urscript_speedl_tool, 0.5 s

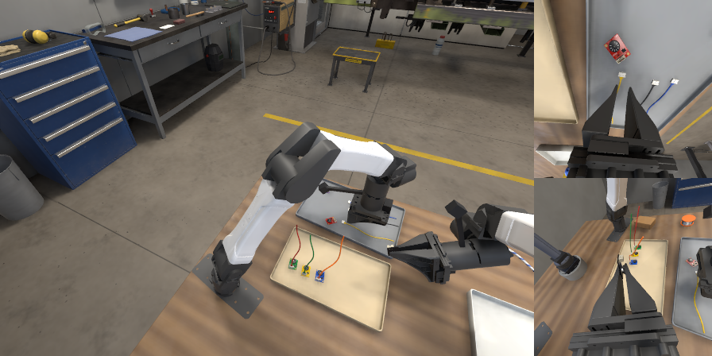R 270 480 270, -93 37 6, 8 5 100, 7. L 253 617 459, 9 100 0, 47 -4 88, 18. Camera 649, 0 70 72, 100 0 0

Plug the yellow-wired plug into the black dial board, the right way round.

speedl(in_tool([0.000, 0.000, 0.001, 0.00, 0.00, 0.01]), a=5) # right
rq_move(255) # right
speedl(in_tool([0.009, -0.003, 0.017, 0.03, 0.06, 0.00]), a=5) # left
rq_move(193) # left
